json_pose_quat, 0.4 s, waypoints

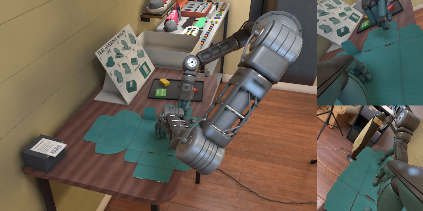R 349 -152 887, 0 11 -99, -5 99 11, 29, tips 16 17 107, 16 77 108, 6 44 74, -10 41 66. L 387 33 857, 0 -1 -100, -57 82 -1, 73, tips 16 -4 125, 21 -89 126, 4 -95 125, -12 -94 122. Base. Camera 71 1099 1741, 26 -80 -54, -95 -30 -2
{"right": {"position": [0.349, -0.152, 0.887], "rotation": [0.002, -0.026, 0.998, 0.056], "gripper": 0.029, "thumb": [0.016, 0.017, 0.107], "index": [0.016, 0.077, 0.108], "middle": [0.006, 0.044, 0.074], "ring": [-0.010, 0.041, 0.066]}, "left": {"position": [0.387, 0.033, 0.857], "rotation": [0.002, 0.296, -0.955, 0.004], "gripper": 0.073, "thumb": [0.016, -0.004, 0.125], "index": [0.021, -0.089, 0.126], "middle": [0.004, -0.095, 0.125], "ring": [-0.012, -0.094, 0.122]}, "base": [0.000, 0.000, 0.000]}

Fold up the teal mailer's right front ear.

{"right": {"position": [0.321, -0.180, 0.844], "rotation": [0.000, -0.026, 0.998, 0.056], "gripper": 0.030, "index": [0.016, 0.077, 0.107]}, "left": {"position": [0.383, 0.037, 0.846], "rotation": [0.001, 0.297, -0.955, 0.003], "thumb": [0.015, -0.004, 0.125], "index": [0.021, -0.092, 0.125], "middle": [0.004, -0.092, 0.125]}}
